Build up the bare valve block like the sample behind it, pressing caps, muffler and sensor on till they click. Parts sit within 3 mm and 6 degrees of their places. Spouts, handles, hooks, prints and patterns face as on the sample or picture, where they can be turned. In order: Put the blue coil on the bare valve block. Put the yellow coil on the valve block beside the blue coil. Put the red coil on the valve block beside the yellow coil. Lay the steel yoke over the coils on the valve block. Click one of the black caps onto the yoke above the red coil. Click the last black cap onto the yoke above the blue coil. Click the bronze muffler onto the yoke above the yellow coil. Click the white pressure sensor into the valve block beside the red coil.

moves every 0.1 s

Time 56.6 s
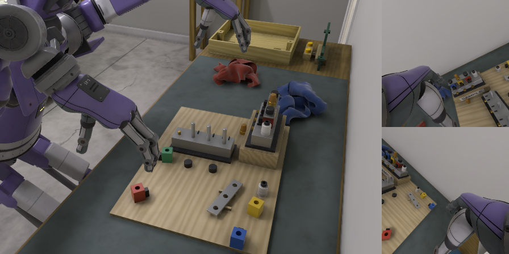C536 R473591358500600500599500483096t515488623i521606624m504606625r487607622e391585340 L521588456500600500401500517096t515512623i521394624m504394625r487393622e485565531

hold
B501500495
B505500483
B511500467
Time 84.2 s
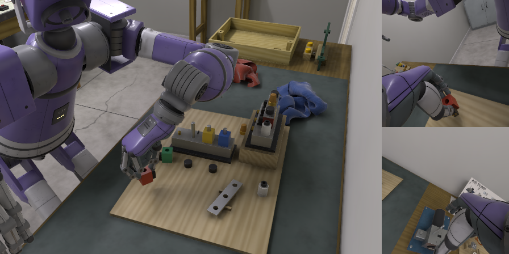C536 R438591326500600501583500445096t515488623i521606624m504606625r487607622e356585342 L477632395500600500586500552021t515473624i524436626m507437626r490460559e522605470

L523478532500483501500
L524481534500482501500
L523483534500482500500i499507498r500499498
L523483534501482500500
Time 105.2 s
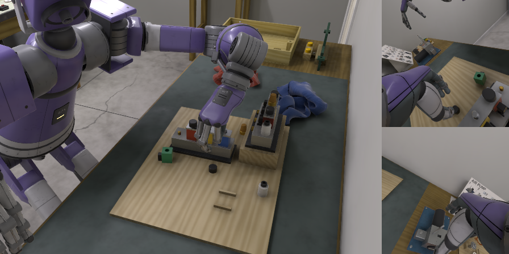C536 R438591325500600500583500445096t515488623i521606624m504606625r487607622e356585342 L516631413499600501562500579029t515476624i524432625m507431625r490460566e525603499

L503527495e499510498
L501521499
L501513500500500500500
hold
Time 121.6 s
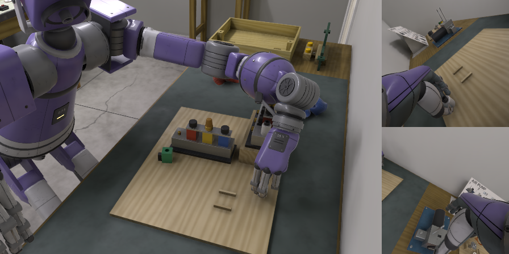C536 R438591326500600500583500445096t515488623i521606624m504606625r487607622e356585342 L543644391500600500548500587018t515470625i523436625m506437626r490460566e523605474

Lt500500499i500505500m500503500
Lt500501499i500505500m500500499
Lt500494499i500501500m500503499
Lt501486497i500502499m500505498r500500498
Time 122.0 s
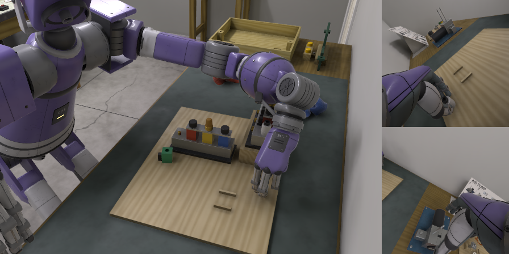C536 R438591326500600500583500445096t515488623i521606624m504606625r487607622e356585342 L544644391500600500548500587017t515471624i524440626m506438625r490460566e523605474

Lt502484496i499503498m500507498r500500497
L500499500t501486496i499505498m500507497r500500497
L500492500i499506498m500508497r500500497
L498483502r500500497
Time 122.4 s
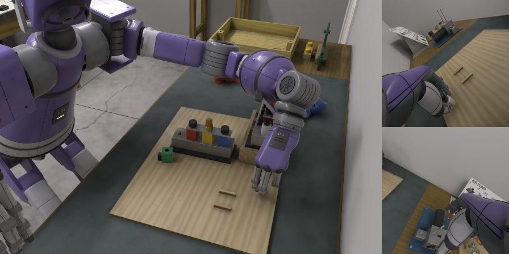C536 R438591326500600500583500445096t515488623i521606624m504606625r487607622e356585342 L544643391500600500548500588015t516468624i524438625m507438626r490460562e523605474

L491472507500501500500r500500497
L484465515501503500500t501486496r500500497
L475466523500505500500i499506498m499509496r500499497e505487526
L469471529500507500500t501485495i499507498e504490532
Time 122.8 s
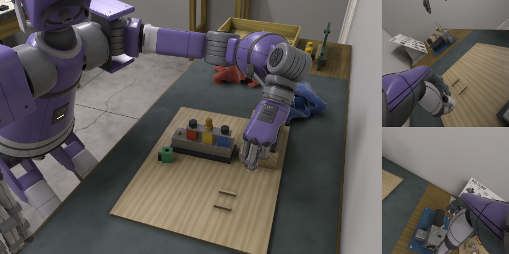C536 R438591325500600501583500445096t515488623i521606624m504606625r487607622e356585342 L535628398500600500553500585014t516468624i524439625m506438625r490459558e525600481

L464476533500508500500t501483495m499510496r500499498e502494535
L462480534500508501500i498508498r500499499e500497534
L462483534500508501500r500499499e499496531
L462484535501508501500t501483494r500499499
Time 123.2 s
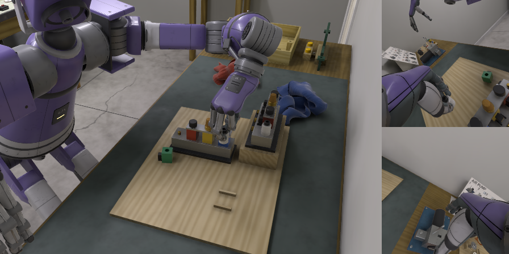C536 R438592326500600501583500445096t515488623i521606624m504606625r487607622e356585342 L520620413501600500562500578014t516467625i523439626m506438626r490458556e526598496

L462483534501508501500
L462484534501508501500
L461490535500508501500
L462500534500508501500
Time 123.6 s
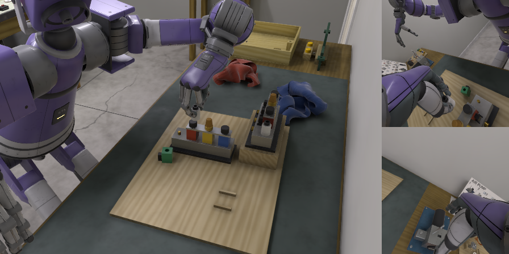C536 R438591326500600501583500445096t515488623i521606624m504606625r487607622e356585342 L504614428501600500571500571014t516467624i523439626m506438626r490457556e524597508

L469515528501507501500e492504527
L478527520501505501500
L487531512500503501500
L494528506
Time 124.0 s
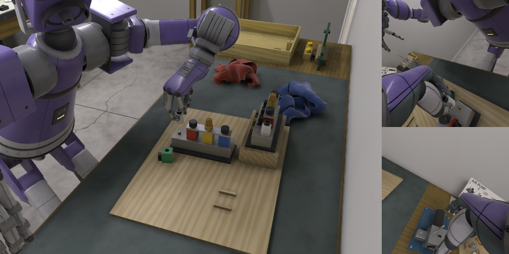C536 R438591326500600501583500445096t515488623i521606624m504606625r487607622e356585342 L495625436500600500575500566014t516467624i523439626m506438626r490457556e520600518

L498521502
L500513500t500483495i499508497
L500506500
hold
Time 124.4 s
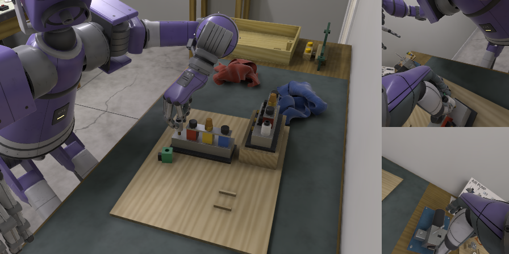C536 R438591326500600500583500445096t515488623i521606624m504606625r487607622e356585342 L495630436500600500575500566014t515468625i524439625m506438626r490457556e519603520

hold
hold
L501502500t501475490i498511496m500514493
L501504500t502473489i498512496m499515493
L500505500t502472488i498513495m499516492
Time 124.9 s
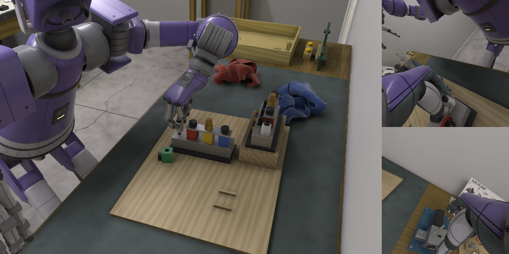C536 R438591326500600500583500445096t515488623i521606624m504606625r487607622e356585342 L495631436500600500575500566013t515467624i524439625m506438625r490457556e519603520

L500505500
L500506500
L500507500
L500510500
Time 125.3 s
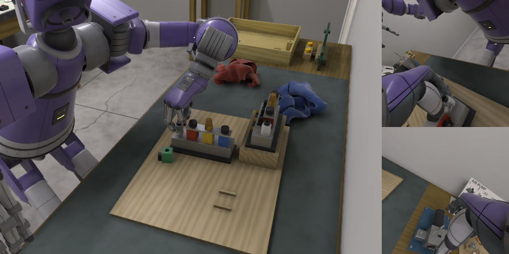C536 R438591326500600500583500445096t515488623i521606624m504606625r487607622e356585342 L495633436500600500575500566013t515467624i524440625m506438625r490457556e519604520

L500512500
L500514500
L500518500t503471488m499514494
L500518500
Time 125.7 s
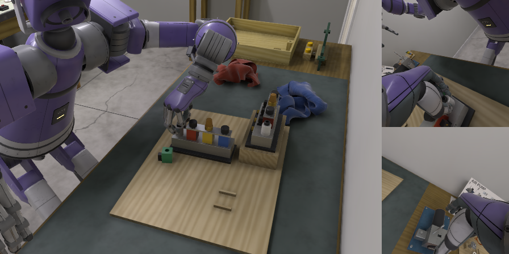C536 R438591326500600500583500445096t515488623i521606624m504606625r487607622e356585342 L495635436500600499575500566013t515468624i524441624m506440624r490457556e518605521

hold
L501501499500500500500
hold
hold
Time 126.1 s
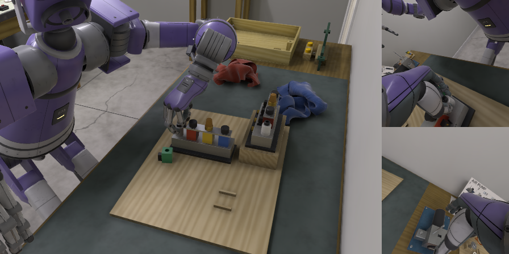C536 R438592326500600501583500445096t515488623i521606624m504606625r487607622e356585342 L495635436501600499575500566013t516468624i524440625m505440625r490457556e519605521

L501503499
L501503499
L501502499
L501501500
L500500500
hold
L500499500
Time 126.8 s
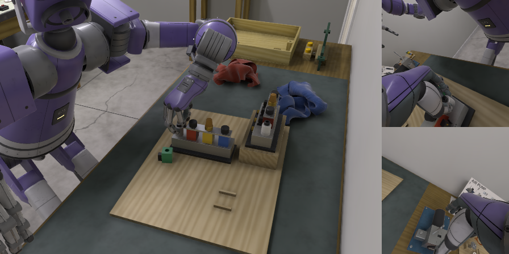C536 R438591326500600500583500445096t515488623i521606624m504606625r487607622e356585342 L495634436501600499575500566013t515467624i524440625m505439625r490457556e518605521

L500498500
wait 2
Lt501485495i499507498m500508497
L500500500t500501500i500501500m500501500
Li500499500m500499500
Lt500501500i500498500m500498500
L501500500t500501500i500498500m500498500
L501498500t500502500i500497500m500498500
L500490500t500503500i500496500m500496500
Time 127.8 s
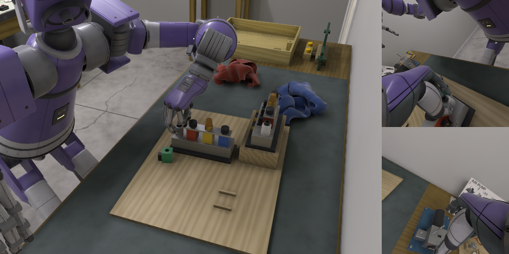C536 R438591326500600500583500445096t515488623i521606624m504606625r487607622e356585342 L496634436501600499575500566019t515470624i524437625m505436626r490457556e518605521

L500481500t500502500i500498500m500498500
L500471500t500507500i500493500m500493500r500501504
L499465500t500511500i500488500m501489500r500501505
L494462501t500516500i500484500m501484500r500501505e505484490
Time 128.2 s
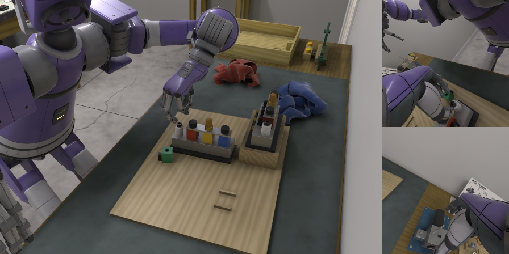C536 R438591326500600500583500445096t515488623i521606624m504606625r487607622e356585342 L495623436501600499575500566035t515478625i524428625m505428626r490458559e520601519

L488462502t500517500i500483500m501483500r500501506e504480492
L483468503t500514500i499487500m500487500r500501505e503483494
L482476503
L488488502r500500502
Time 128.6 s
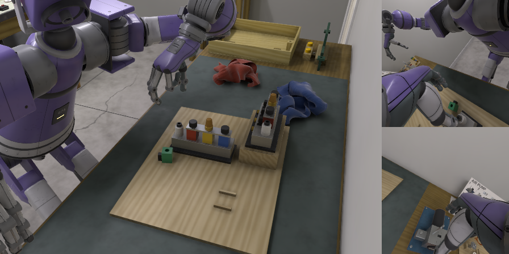C536 R438591326500600500583500445096t515488623i521606624m504606625r487607622e356585342 L489609438501600499575500566070t515496625i524410625m506410626r490460565e521594516

L496496501i500499500
hold
hold
hold
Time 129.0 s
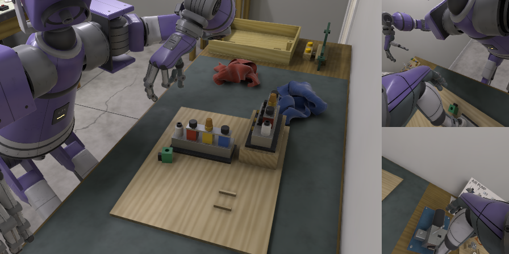C536 R438591326500600500583500445096t515488623i521606624m504606625r487607622e356585342 L488608438501600499575500566072t515497625i523410625m506410626r490459566e522594515

hold
hold
hold
hold
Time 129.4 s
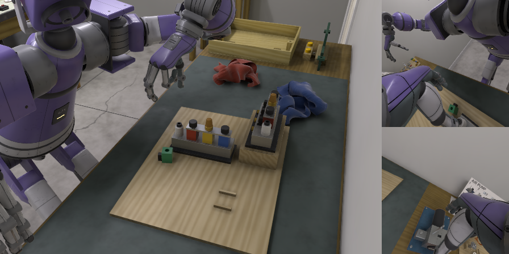C536 R438591326500600500583500445096t515488623i521606624m504606625r487607622e356585342 L488608438501600499575500566072t515497625i523410625m506410626r490459566e522594516

hold
hold
hold
hold
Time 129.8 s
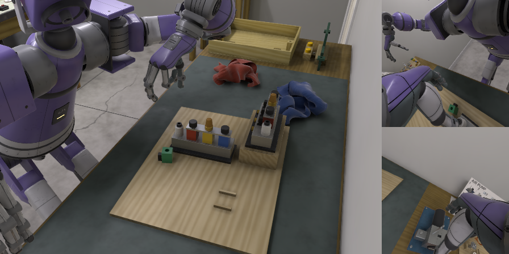C536 R438591326500600500583500445096t515488623i521606624m504606625r487607622e356585342 L488608438501600499575500566072t515497625i523410625m506410626r490459566e522594516

done
